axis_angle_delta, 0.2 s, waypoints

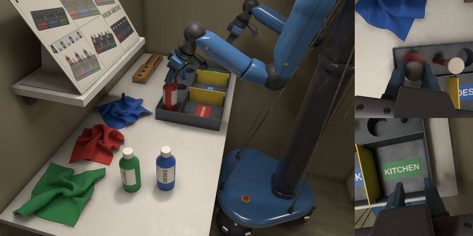R 332 -261 167, 37 0 -93, -1 -100 0, 36. L 513 190 184, 39 -11 -91, -27 -96 0, 30. Base. Camera 275 1080 704, 18 -77 -62, -97 -25 3

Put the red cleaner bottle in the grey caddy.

right position: -0.1 0.0 0.1; rotation: -0.09 -0.75 0.66 0.6
left position: 0.0 0.0 -0.2; rotation: 0.40 0.20 0.90 0.4; gripper: 0.0
base: -0.1 0.0 0.0
